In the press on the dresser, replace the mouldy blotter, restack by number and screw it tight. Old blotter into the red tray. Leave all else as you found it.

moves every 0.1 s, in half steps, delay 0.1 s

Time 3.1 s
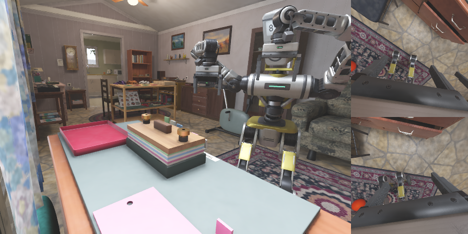C514 R538526470500600500413500549110e534470542 L595507426500600500413500549110e666466425

hold
B503500498
B510500493
B521500486
B532499480
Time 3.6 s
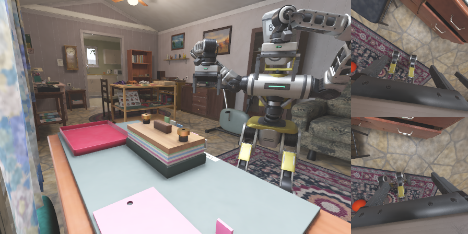C514 R536526469500600500414500550110e534470542 L592507425500600500414500550110e664466423

B541499474
B549499468
B556498464
B561498460
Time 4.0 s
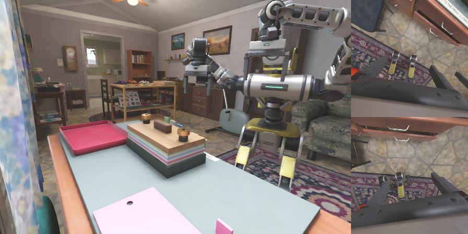C514 R523526463500600500418500557110e527470536 L575507414500600500418500557110e648466408

R499502502 B564498458
L499500502 B566497457
B566497457
B565497457
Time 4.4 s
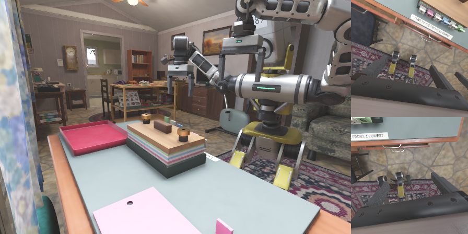C514 R502526455500600500426500567110e516470527 L547507400500600500426500567110e620466385

B562498459
B557498462
B551498467
B543499472
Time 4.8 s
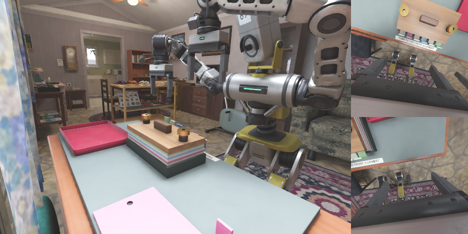C514 R481526451500600500435500576110e504470521 L519507390500600500435500576110e589466366

R500498500 B534499477
B525499483
L503498500 B515500491
R501500498
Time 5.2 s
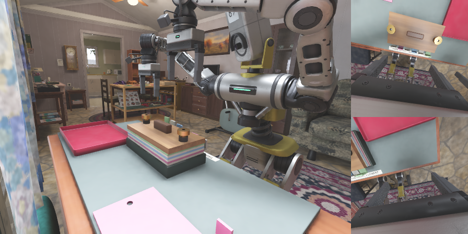C514 R470526450500600500440500580110e496470517 L504507387500600500440500580110e570466357

hold
hold
hold
hold
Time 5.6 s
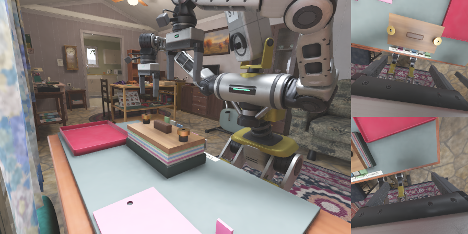C514 R470526449500600500440500580110e496470517 L505507387500600500440500580110e569466357

hold
L500502497500512500460
L501504493500528500460
L501508486500552500460
L502510481500572500467
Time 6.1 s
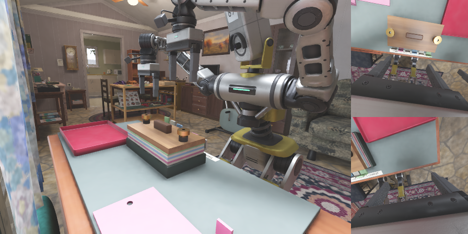C514 R470526449500600500440500580110e496470517 L504507386500600500448500586077e568466355

L503512477500588500500e499522476
L503512474500596500500e502522476
L503512474500600500500e500524474
L503514474500600500500e499526476
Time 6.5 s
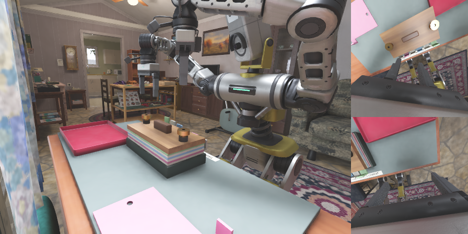C514 R470526449500600500440500580110e496470517 L505509381500600500509500600044e568471350

L503514474500600500500e499528476
L503514474500600500500e499526479
L503512474500600500500
L503512474499600502500e502522481
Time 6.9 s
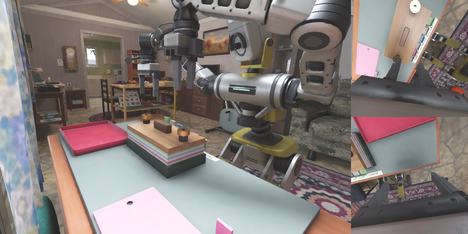C514 R470526449500600500440500580110e496470517 L505513375500600501575500567044e568477345

L501514473499600502500e508508486
L503514474498600499500e510508488
L503512474500602500500e504516485
L503514474500602500500e511510486
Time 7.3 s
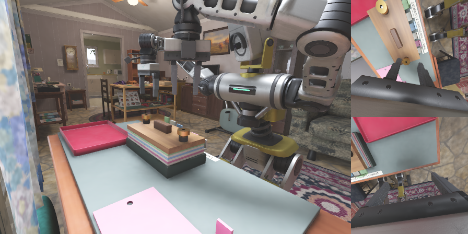C514 R470526449500600500440500580110e496470517 L506515369500600500600500497044e569481341

L503514474500600500500e512506489
L503512474500600500500e506514487
L501512473500600500500e506518487
L502516476500600500500e510506490
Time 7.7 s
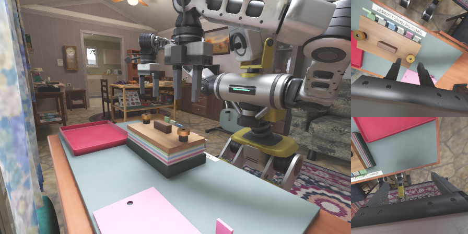C514 R470526449500600500440500580110e496470517 L507518364500600500571500429044e571484338

L501520480499594502500e508508491
L497524485499582502500e502518488
L494530495500554500500e493520492
L491528505500528500500
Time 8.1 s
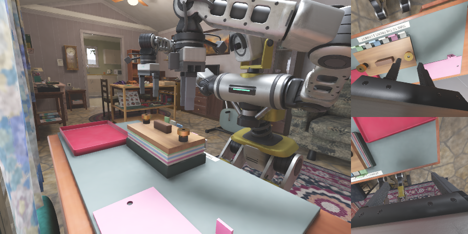C514 R470526449500600500440500580110e496470517 L506523359500600500509500400044e572487336

L495516506500512500500
hold
L500500500
hold
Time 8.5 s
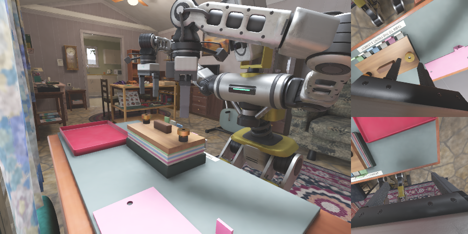C514 R470526449500600500440500580110e496470517 L505526360500600500496500400044e571489335

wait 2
R500500500498504499500
R498498499497506500500
R497496500494510501500
R497496500494514501500
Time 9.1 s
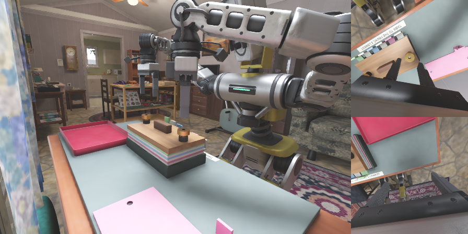C514 R470525449500600498443501582110e496470517 L505526360500600500496500400044e571489335

R496496499493516499500
R497496497490520500500
R496496499488524498500
R494494498487526497500
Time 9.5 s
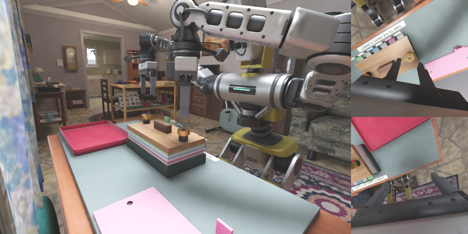C514 R469525449499600492455507589110e497471519 L505526360500600500496500400044e571489335

R493492497487530497500
R493490497485532496500
R495490496482534493500
R494488495479538494500
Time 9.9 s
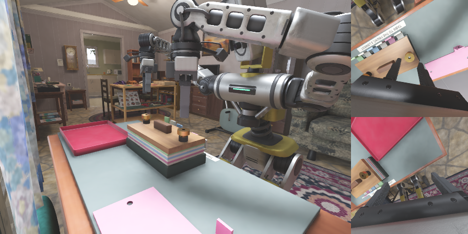C514 R468523448499598481476518595110e498473523 L505526360500600500496500400044e571489335

R491488495479540491500
R491486492478542490500
R491486492477544487500
R492484491474546484500
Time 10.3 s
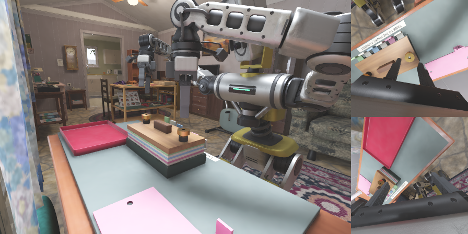C514 R466520447498594465508535593110e499478529 L505526360500600500496500400044e571489335

R490482490472546480500
R490480490472546477500
R492476488470548473500
R493474487468548469500
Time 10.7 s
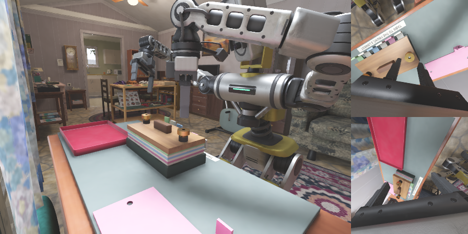C514 R464516445496585447546549575110e501484534 L505526360500600500496500400044e571489335

R491474485468548467500
R493472484466546462500
R494470482464544458500
R495466481462542454500
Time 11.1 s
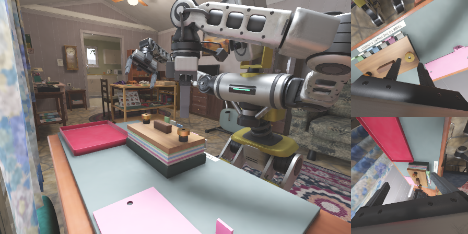C514 R462510441495570429580546539110e501492539 L505526360500600500496500400044e571489335

R496464479463540450500
R496460479463536444500
R499458476460532437500e489548504
R505454471457526429500e483556499
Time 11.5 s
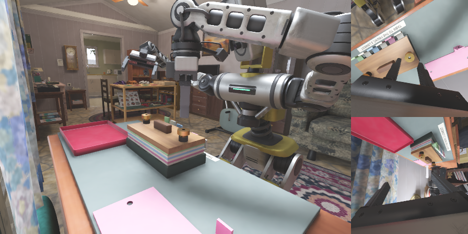C514 R461501437495549413599516503110e500500541 L505526360500600500496500400044e571489335

R515446466454518417500e478556492
R527436460449506397500
R533432459449492382500e468558477 Le500502500
R527434463453482380500e465554470
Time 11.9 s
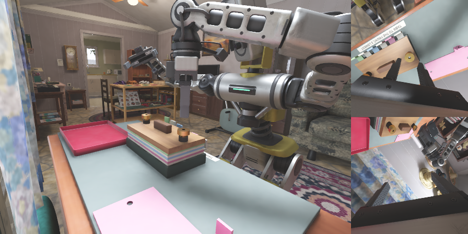C514 R466489429508512401585448500110e496512539 L505526360500600500496500400044e571489335

R519434467459474385500e465546464
R508444468468468387500e468540464
R498448468473464386500e467536458
R492458463480460384500e466532452
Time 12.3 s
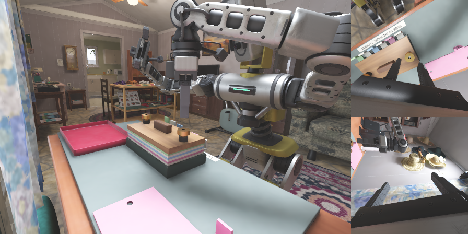C514 R469475421520470407511406533110e488523532 L505526360500600500496500400044e571489335

R487468456487454385500e466526447
R484476449495450385500e467518445
R482486439501448383500e470512448
R480496432508446381500e471506443
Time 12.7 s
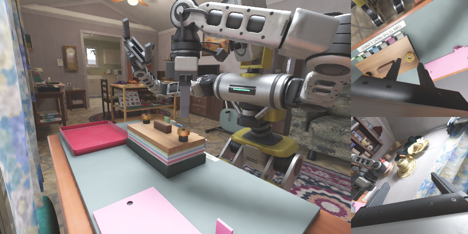C514 R466469411513446417426439528110e481528520 L505526360500600500496500400044e571489335

R484506428512442379500e474502443
R491516421515440379500e477498446
R502526414520440380500
R515534412527440380500
